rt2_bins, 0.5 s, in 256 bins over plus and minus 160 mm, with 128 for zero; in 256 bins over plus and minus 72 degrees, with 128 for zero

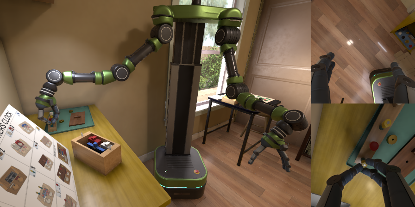R 441 -815 880, -2 0 -100, -91 42 2, 1, tips 0 -9 145, 12 14 147, -12 4 145. L 613 281 767, 22 -6 -97, -25 -97 0, 126, tips 0 75 145, 12 -74 147, -12 -74 147. Base. Camera 1159 -273 1258, -94 2 -34, 1 100 3

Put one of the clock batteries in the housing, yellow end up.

0 128 128 141 128 128 128 255 128 128 128 128 127 128 128 128 128 128 128 128 128 128 128 0 128 128 128 128 128 128 128 128 128 128 128 128
